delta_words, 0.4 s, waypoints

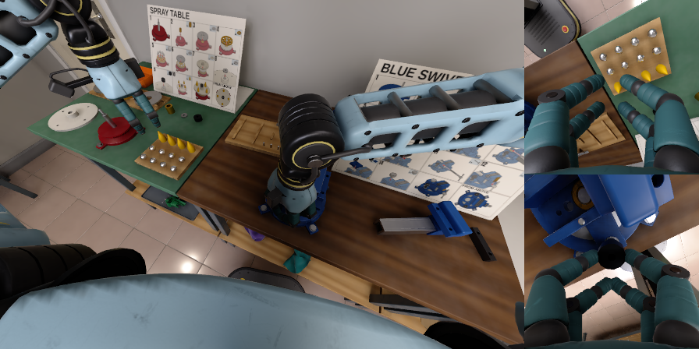R 53 363 152, 0 100 0, 62 0 -78, 23, tips 18 -20 130, 19 20 131, -19 4 128, -19 -5 128. L -277 274 335, 0 100 0, -66 0 75, 16, tips 19 17 131, 19 -16 131, -19 -16 131, -19 16 131. Base. Camera 456, 0 83 56, 100 0 0

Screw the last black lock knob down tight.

R left 2 away 5 cw 17 close 15t500525488i500460476m500472479r500529479 L right 0t500499500i500500500m500500500r500500500 B500500500
